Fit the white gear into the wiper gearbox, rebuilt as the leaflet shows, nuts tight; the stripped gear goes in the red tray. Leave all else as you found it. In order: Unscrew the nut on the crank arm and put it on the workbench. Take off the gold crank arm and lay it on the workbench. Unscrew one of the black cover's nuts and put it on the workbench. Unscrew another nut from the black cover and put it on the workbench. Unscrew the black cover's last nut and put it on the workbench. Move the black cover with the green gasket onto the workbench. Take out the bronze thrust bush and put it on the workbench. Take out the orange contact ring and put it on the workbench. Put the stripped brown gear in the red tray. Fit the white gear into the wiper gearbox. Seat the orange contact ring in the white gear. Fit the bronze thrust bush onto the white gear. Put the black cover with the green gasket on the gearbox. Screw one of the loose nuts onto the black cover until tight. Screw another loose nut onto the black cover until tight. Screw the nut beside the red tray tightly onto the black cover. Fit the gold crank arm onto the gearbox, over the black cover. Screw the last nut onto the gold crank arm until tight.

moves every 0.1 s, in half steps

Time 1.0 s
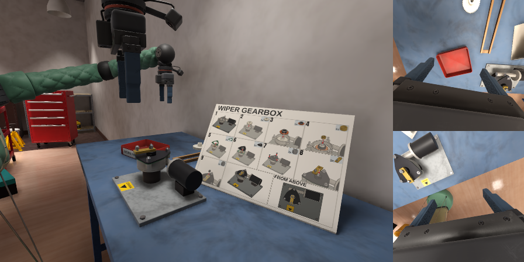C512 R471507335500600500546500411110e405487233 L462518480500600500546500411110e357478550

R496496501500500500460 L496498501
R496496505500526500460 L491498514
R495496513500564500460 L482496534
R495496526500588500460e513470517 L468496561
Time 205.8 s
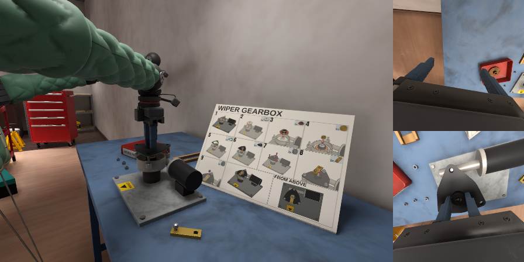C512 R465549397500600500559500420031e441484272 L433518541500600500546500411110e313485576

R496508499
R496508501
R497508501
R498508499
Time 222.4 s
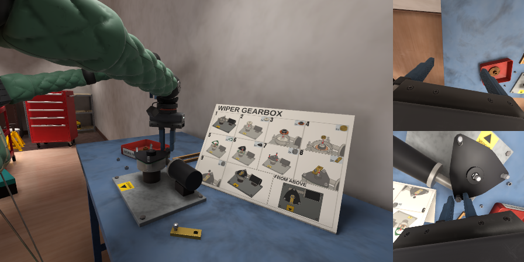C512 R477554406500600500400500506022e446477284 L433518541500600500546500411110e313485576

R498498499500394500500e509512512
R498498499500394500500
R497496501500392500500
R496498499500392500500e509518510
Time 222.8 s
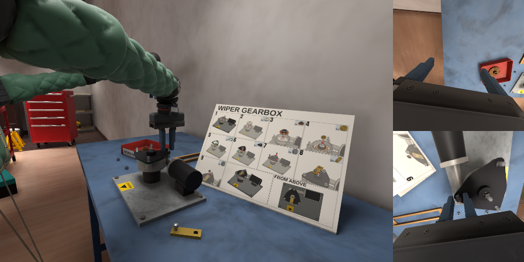C512 R477554406500600500426500432022e447480284 L433518541500600500546500411110e313485576

R498496499500392500500
R498496499500392500500e509512512
R498498499499394502500
R498498499500396500500e509512512
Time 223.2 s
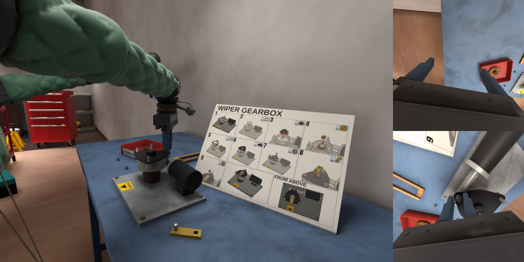C512 R477554406500600500498500400022e447483283 L433518541500600500546500411110e313485576

R498498499500394500500
R498496499500392500500e509512512
R498496499500402500500
R498496499500438500500
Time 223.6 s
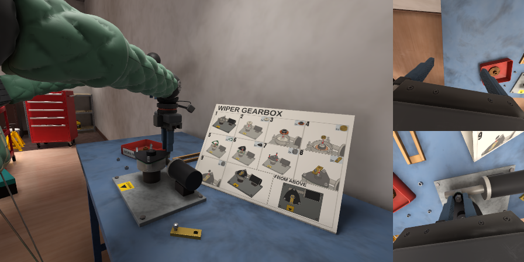C512 R477554406500600500566500425022e447485283 L433518541500600500546500411110e313485576

R496498499500478500500
hold
R497496501500500500486
hold
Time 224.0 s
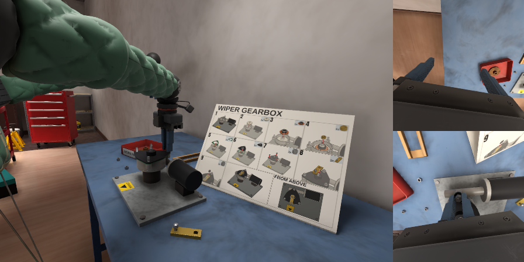C512 R477554406500600500569500428013e447485283 L433518541500600500546500411110e313485576

hold
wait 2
R498498499501500498495
hold
hold
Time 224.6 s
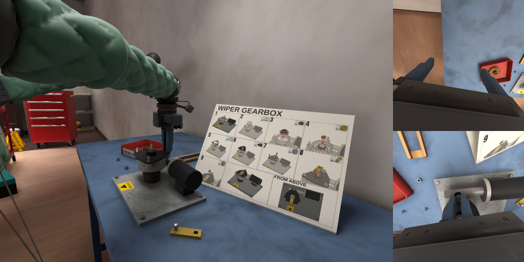C512 R477554406500600500569500428012e447485283 L433518541500600500546500411110e313485576

R498498499500546500500e505496515
R498498499500590500500
R498498499500604500500e505490517
R498498499500608500500
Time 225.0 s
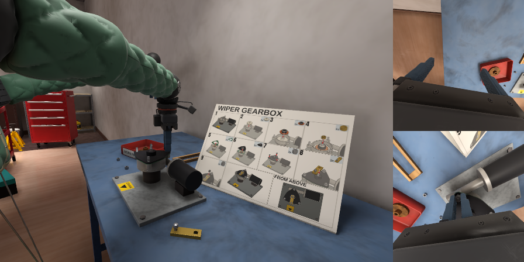C512 R477554406500600500524500403012e447483283 L433518541500600500546500411110e313485576

R498498499500608500500e505490517
R498498499500606500500
R498498499500608500500e504490512
R498498499500608500500
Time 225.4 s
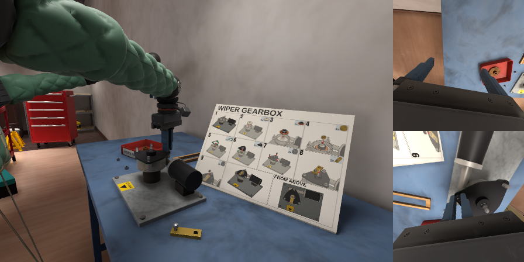C512 R477554406500600500446500416012e447481284 L433518541500600500546500411110e313485576

R498498499500606500500e505490517
R498498499500608500500
R498498499500606500500e505490517
R496498499500606500500
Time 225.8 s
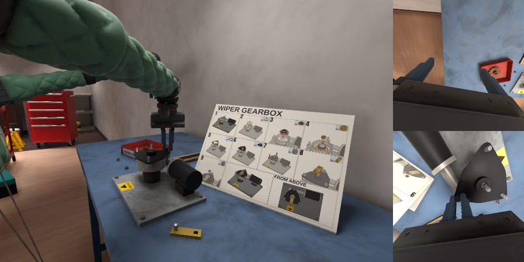C512 R477554406500600500402500480012e446478284 L433518541500600500546500411110e313485576

R496498499500608500500e505490517
R496498499500608500500
R496498499500606500500e505488517
R496498499500606500500
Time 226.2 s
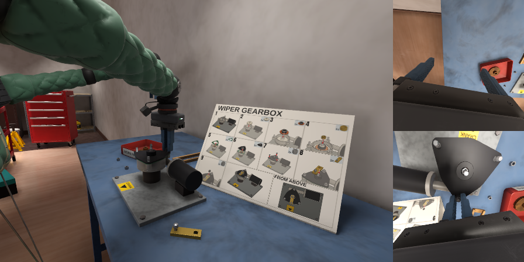C512 R477554406500600500418500558012e446475285 L433518541500600500546500411110e313485576

R496498499500606500500e504486518
R496498499500608500500
R496498499499606502500e503484520
R496498499499608502500
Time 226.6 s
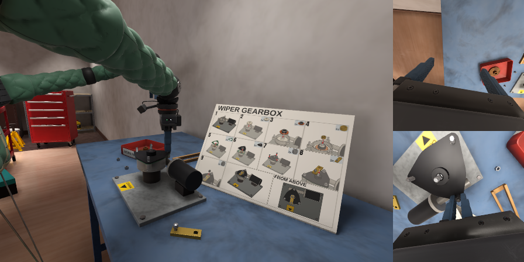C512 R477554406500600500485500599012e445472286 L433518541500600500546500411110e313485576

R496498499500606500500
R496498499500608500500e505486523
R496498499500604500500
R496498501500606500500
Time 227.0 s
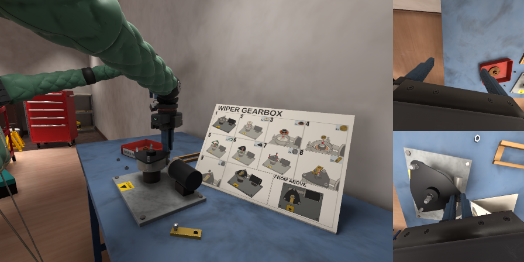C512 R477554406500600500560500580012e444468287 L433518541500600500546500411110e313485576

R496498501500608500500e505484523
R496498501500600500510
R496498501500560500500
R496498501500524500500
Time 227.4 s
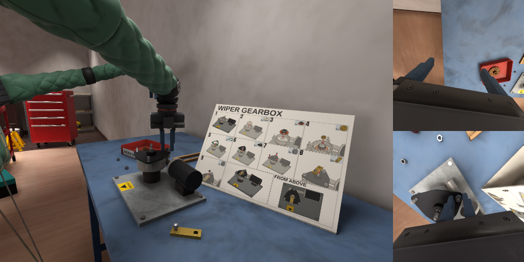C512 R477554406501600500596499528020e443465288 L433518541500600500546500411110e313485576

R498496499
R499496497500492500500
R499496497500454500500e509508512
R498496499500414500500
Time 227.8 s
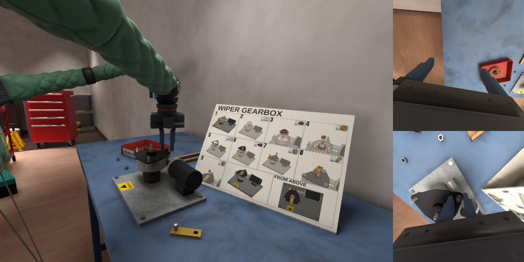C512 R477554406500600500593500537022e443465288 L433518541500600500546500411110e313485576

R498496499500396500500
R498498499500396500500e512522508
R498498499500394500500
R497498501500392500500e511520510
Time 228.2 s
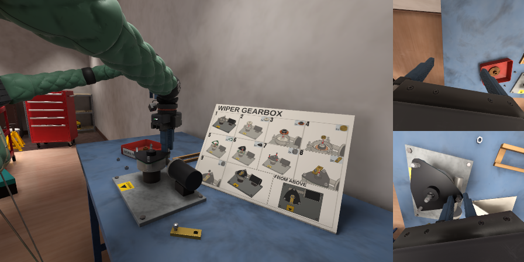C512 R477554406500600500538500592022e444470286 L433518541500600500546500411110e313485576

R498498499500396500500
R498496499500394500500e511520510
R498498499500392500500
R498496499500394500500e511518510
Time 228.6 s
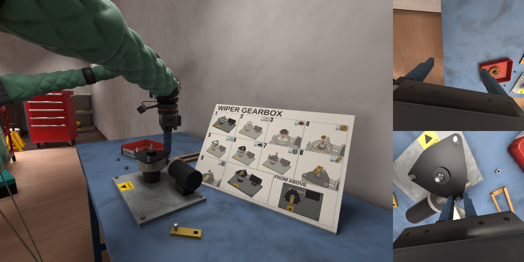C512 R477554406500600500461500592022e445473285 L433518541500600500546500411110e313485576

R498496499500392500500
R498498499500394500500e509514510
R496500499500392500500
R498496499500394500500
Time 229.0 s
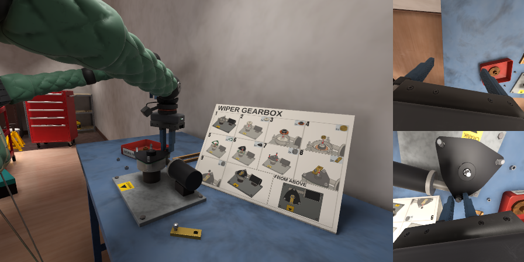C512 R477555406500600500406500534022e446476285 L433518541500600500546500411110e313485576

R498496499500396500500e509516510
R498498499500396500500
R498496499500392500500e509514510
R498498499500394500500
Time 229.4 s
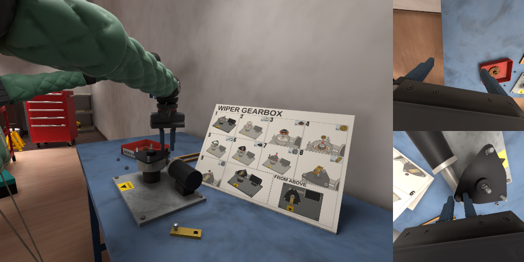C512 R477554406500600500409500458022e446479284 L433518541500600500546500411110e313485576

R498498499500392500500e509514512
R498498499500392500500
R498496499500394500500e509512512
R496496499500392500500
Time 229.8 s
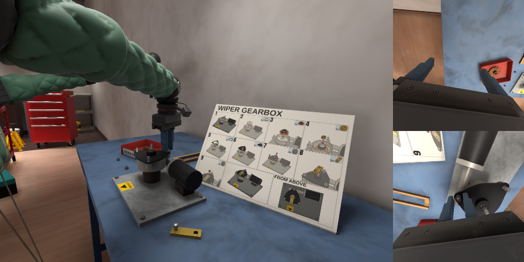C512 R477554406500600500460500408022e447482283 L433518541500600500546500411110e313485576

R496496499500394500500e509512512
R498498499500394500500
R500496500500396500500e509512516
R498498499500400500500
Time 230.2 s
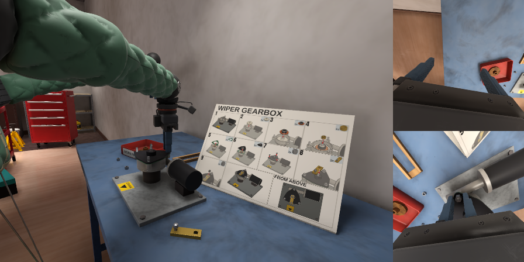C512 R477554406500600500537500407022e447484283 L433518541500600500546500411110e313485576

R497498501500436500500
hold
R498496499
R496496499500500500486
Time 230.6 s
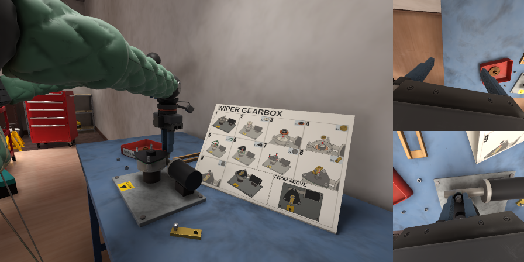C512 R477555406500600500569500428022e447485283 L433518541500600500546500411110e313485576

hold
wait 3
R498496499500500500495
hold
hold
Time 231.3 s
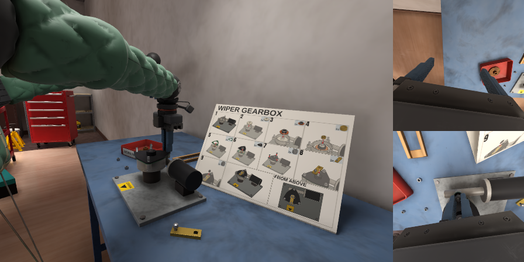C512 R477554406500600500569500428012e447485283 L433518541500600500546500411110e313485576

R497496501500546500500e507494517
R497496501498590499500
R498496499498606499500e505490515
R498496499500608500500
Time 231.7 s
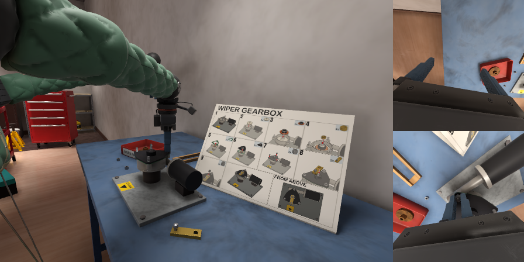C512 R477554406500600500523500403012e447484283 L433518541500600500546500411110e313485576

R498496499500606500500e504492512
R498496499501606498500
R498496499501606498500e505490517
R498496499500608500500
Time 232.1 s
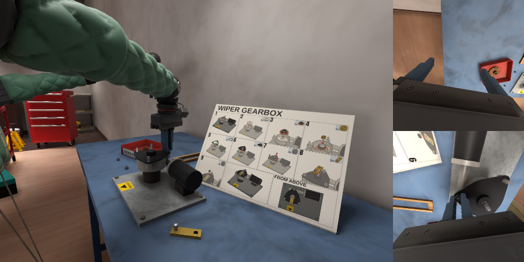C512 R477555406500600500447500415012e447481284 L433518541500600500546500411110e313485576

R498496499500608500500e505490517
R498496499500608500500
R499496497500606500500e505490517
R497496497500606500500
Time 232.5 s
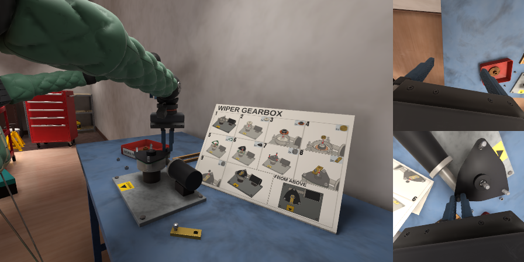C512 R477555406500600500400500491012e446479284 L433518541500600500546500411110e313485576

R497496497500606500500e504488518
R496496499500606500500
R496496499500608500500e504486518
R496496499500606500500
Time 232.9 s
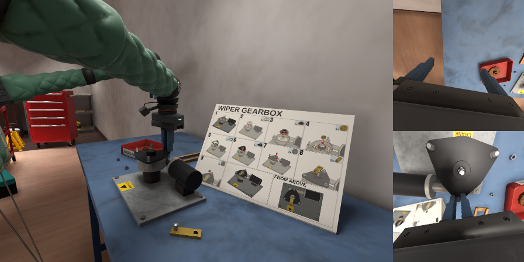C512 R477555406500600501425500566012e446476285 L433518541500600500546500411110e313485576

R496496499499606502500e506490519
R496496499499606502500
R496496499500608500500e503484520
R496496499500604500500
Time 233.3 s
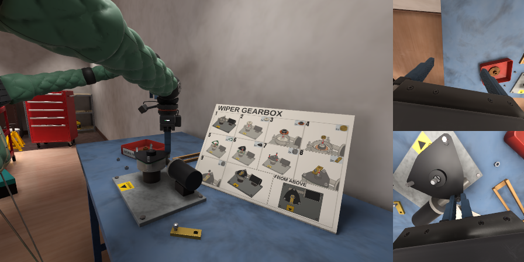C512 R477555406500600500495500600012e445472285 L433518541500600500546500411110e313485576

R494496498500606500500e503484520
R496496499500608500500
R496496501499606502500
R496496501499606502500e505484523
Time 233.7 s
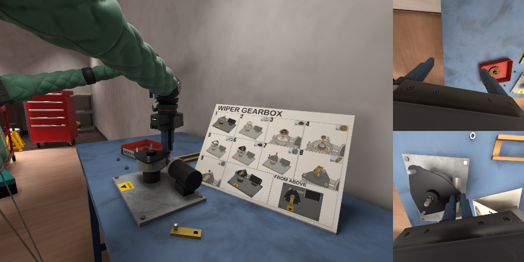C512 R477555406500600500569500573012e444469286 L433518541500600500546500411110e313485576

R496496501500608500500
R496496501500598500510e503482522
R496496501500562500500
hold
